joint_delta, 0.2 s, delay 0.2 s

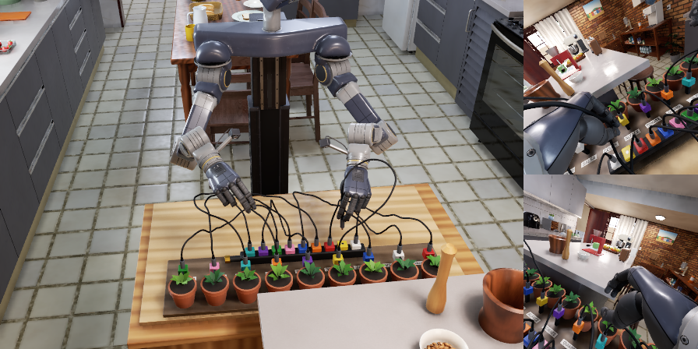R joints 24 58 -29 73 52 -59 3, 703 -139 266, 35 49 -80, 87 15 47, 26, tips 15 27 124, 24 67 125, 6 68 125, -10 40 66, -21 39 60. L joints 26 61 -48 77 39 -67 26, 676 126 188, 18 -24 -95, -98 9 -20, 0, tips 15 -37 125, 23 -48 125, 6 -55 127, -10 -41 60, -22 -40 54. Torso joints 626. Base. Camera 1816 -194 1125, -82 7 -56, 9 100 -2

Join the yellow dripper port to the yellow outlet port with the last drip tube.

R500501500498501500499499t500500500i500500500m500500500r500500500l501500499 L530447503497531538442500t501492498i499502500m500505498r500500500l500500500 B500500500
